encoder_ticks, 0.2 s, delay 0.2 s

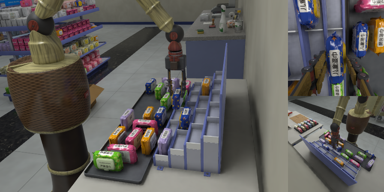R joints 3 40 26 77 0 37 95, 687 -28 175, -1 0 -100, -99 13 1, 44. Torso joints 406. Base. Camera 779 -1194 678, -20 89 -40, 98 17 -10
2077,2507,2339,2920,2052,2473,3126,44,406,0,0,2048

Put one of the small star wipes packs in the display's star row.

2076,2510,2344,2920,2050,2461,3129,41,406,0,0,2048
